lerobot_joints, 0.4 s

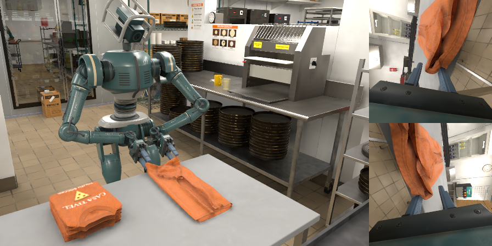R joints 18 30 -82 108 -52 -76 4, 401 -77 38, 95 1 -31, 31 1 95, 40. L joints 48 24 -117 106 -32 -95 25, 404 75 35, 95 1 -32, -32 1 -95, 41. Torso joints 456. Base. Camera 1548 -645 675, -79 53 -32, 55 83 2
{"right_j1.pos": 17.6, "right_j2.pos": 29.7, "right_j3.pos": -81.5, "right_j4.pos": 107.5, "right_j5.pos": -51.7, "right_j6.pos": -75.8, "right_j7.pos": 4.3, "right_grip.pos": 37, "left_j1.pos": 47.9, "left_j2.pos": 24.1, "left_j3.pos": -116.5, "left_j4.pos": 106.3, "left_j5.pos": -31.6, "left_j6.pos": -95.4, "left_j7.pos": 25.2, "left_grip.pos": 37, "t1.pos": 456.1, "forward.pos": 0.0, "left.pos": 0.0, "turn_left.pos": 0.0}

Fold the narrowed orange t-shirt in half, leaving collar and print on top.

{"right_j1.pos": 17.6, "right_j2.pos": 29.7, "right_j3.pos": -81.5, "right_j4.pos": 107.5, "right_j5.pos": -51.7, "right_j6.pos": -75.8, "right_j7.pos": 4.3, "right_grip.pos": 37, "left_j1.pos": 48.1, "left_j2.pos": 23.7, "left_j3.pos": -116.0, "left_j4.pos": 105.7, "left_j5.pos": -31.2, "left_j6.pos": -94.8, "left_j7.pos": 25.0, "left_grip.pos": 37, "t1.pos": 456.1, "forward.pos": 0.1, "left.pos": 0.0, "turn_left.pos": 0.0}
